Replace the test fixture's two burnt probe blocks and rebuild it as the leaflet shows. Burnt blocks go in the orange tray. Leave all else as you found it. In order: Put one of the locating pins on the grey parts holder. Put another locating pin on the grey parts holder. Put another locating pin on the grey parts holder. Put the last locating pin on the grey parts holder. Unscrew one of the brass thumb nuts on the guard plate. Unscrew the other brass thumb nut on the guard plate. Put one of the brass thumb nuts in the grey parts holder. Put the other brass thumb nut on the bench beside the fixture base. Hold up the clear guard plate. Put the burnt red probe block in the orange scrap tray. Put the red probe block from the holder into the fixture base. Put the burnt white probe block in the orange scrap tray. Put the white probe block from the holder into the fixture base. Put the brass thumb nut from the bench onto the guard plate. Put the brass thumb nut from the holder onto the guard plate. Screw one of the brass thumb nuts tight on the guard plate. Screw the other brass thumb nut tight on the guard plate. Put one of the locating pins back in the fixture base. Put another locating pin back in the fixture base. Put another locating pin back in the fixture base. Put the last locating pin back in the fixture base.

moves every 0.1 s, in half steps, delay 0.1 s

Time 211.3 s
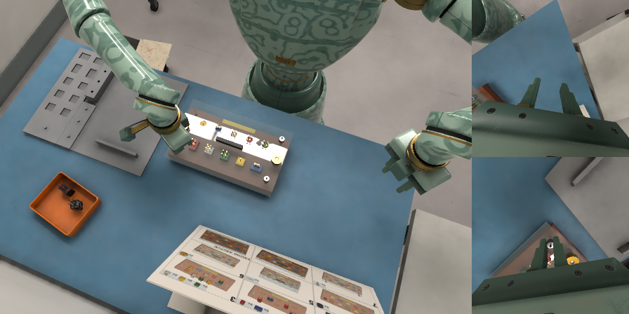C567 R459697335500600500438500579012e418627393 L582678308500600501547500412040e642638343

hold
R500486503
R498464504
R483454522500506500500
R463458551500514500500
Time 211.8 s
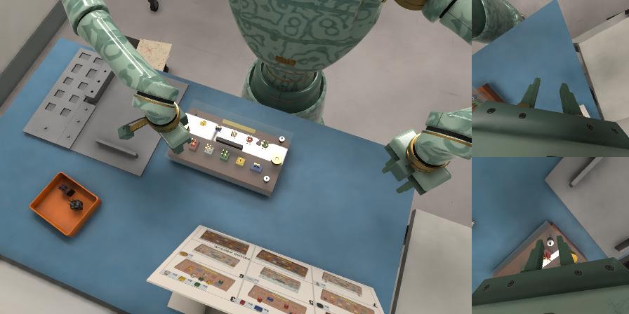C567 R459693335500600500438500579026e417625393 L582678308500600501547500412040e642638343

R446474576500520500500
R437490584500524500500
R437498584502524499500
R438500586502524499500
R437500587503524500500
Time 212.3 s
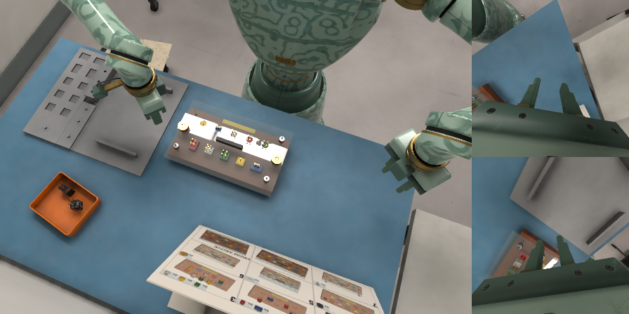C567 R445687354500600499454501589026e406622415 L582678308500600501547501412040e642638343

R437500587503524500500
R436500585503526500500
R436500585503526500500
R437500587502524499500
R437500587502524499500
